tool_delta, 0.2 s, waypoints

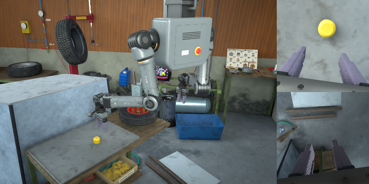R 363 724 1699, 0 100 1, 68 1 -74, 40. L -250 738 1284, 1 100 1, -66 0 75, 72. Base. Camera 837, 0 35 94, 100 1 0

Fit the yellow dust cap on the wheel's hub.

R500500500 L542497510500501483500 B500500500
